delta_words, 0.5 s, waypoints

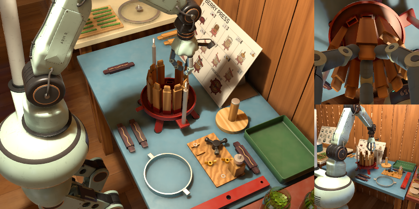R 90 905 1020, 0 100 0, -58 1 -81, 16, tips 0 -19 146, 16 11 146, -9 5 142. Base. Camera 1136, -1 73 68, 100 1 0

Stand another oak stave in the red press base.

R right 1 near 1 tipaway 0 close 15t500507497i493490495m500500500 B500500500
